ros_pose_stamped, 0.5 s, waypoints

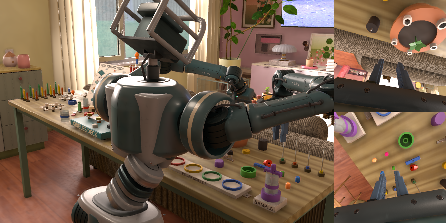R 435 -207 161, 0 0 -100, 23 97 0, 21. L 638 64 176, 60 3 -80, -5 100 0, 31. Base. Camera -628 -759 562, 66 70 -26, 73 -69 0
right_pose: {position: {x: 0.4353, y: -0.2067, z: 0.1612}, orientation: {x: 0.114, y: 0.994, z: -0.001, w: 0.001}}
right_gripper: {position: 0.0212}
left_pose: {position: {x: 0.6377, y: 0.0641, z: 0.1761}, orientation: {x: -0.024, y: 0.947, z: 0.009, w: 0.319}}
left_gripper: {position: 0.0315}
base: {forward: 0.0000, left: 0.0000, turn_left: 0.000}

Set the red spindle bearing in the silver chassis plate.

right_pose: {position: {x: 0.4512, y: -0.1894, z: 0.1415}, orientation: {x: 0.292, y: 0.955, z: 0.017, w: -0.046}}
right_gripper: {position: 0.0503}
left_pose: {position: {x: 0.6439, y: 0.0388, z: 0.1524}, orientation: {x: -0.006, y: 0.948, z: 0.003, w: 0.319}}
left_gripper: {position: 0.0595}
base: {forward: 0.0001, left: -0.0002, turn_left: 0.000}
